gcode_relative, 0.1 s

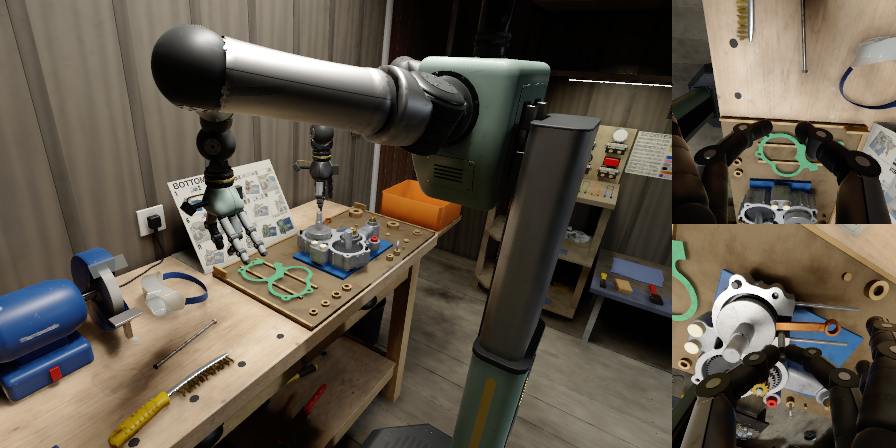R 554 -103 183, -1 -1 -100, 51 -86 0, 2, tips 0 -13 144, 23 80 144, 0 7 146, -23 79 145. L 452 366 231, 0 0 -100, 100 -1 0, 21, tips 0 20 145, 23 -101 131, 0 -18 146, -23 -102 129. Base. Camera -198 833 632, 54 -74 -40, -80 -60 4

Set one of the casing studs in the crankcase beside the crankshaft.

T1 G91 G1 X6.0 Y7.4 Z-6.7 A-0.2 B0.1 C1.3 S0.0
T2 G91 G1 X0.0 Y0.0 Z0.0 A0.0 B0.0 C0.0 S21.5
